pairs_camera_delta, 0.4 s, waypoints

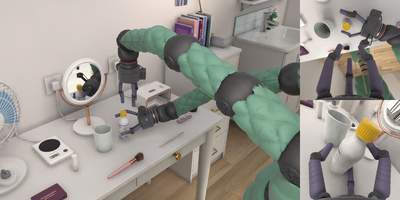R -132 119 1300, -95 29 -10, -29 -96 -2, 90. L -78 1 1186, 0 88 48, 55 -40 73, 48. Camera 787, 0 -87 -48

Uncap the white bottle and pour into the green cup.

R: position x=+0 y=-1 z=+0 grip=-34 | L: position x=+0 y=+0 z=+0
